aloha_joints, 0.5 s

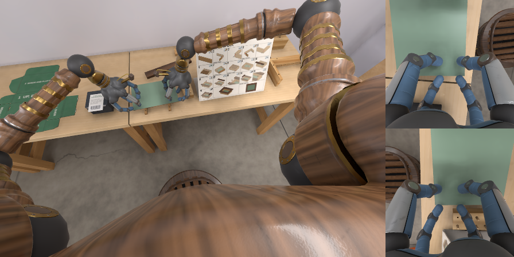R joints 38 91 -110 109 -90 55 -65, 623 -50 81, 1 29 -96, 69 -69 -20, 56, tips 0 -37 179, 38 0 179, 0 39 179, -38 1 179. L joints 58 65 -90 110 79 -82 95, 626 172 85, 0 -35 -94, -71 -65 25, 51, tips 0 35 179, 35 0 179, 0 -36 179, -35 -1 179. Torso joints 322. Base. Camera 96 -15 744, 40 -11 -91, -26 -97 0
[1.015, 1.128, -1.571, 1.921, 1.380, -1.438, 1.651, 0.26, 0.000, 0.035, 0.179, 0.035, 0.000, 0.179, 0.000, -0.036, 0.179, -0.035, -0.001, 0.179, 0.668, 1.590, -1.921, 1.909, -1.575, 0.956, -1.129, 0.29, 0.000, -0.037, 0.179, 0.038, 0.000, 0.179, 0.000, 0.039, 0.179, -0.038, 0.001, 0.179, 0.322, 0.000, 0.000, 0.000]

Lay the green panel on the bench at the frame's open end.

[1.122, 1.109, -1.617, 2.118, 1.361, -1.455, 1.761, 0.18, 0.000, 0.035, 0.179, 0.035, 0.000, 0.179, 0.007, -0.026, 0.175, -0.028, 0.009, 0.176, 0.799, 1.575, -1.914, 2.105, -1.627, 0.868, -1.085, 0.21, 0.000, -0.037, 0.179, 0.038, 0.000, 0.179, 0.009, 0.030, 0.176, -0.029, -0.010, 0.175, 0.322, 0.000, 0.000, 0.000]
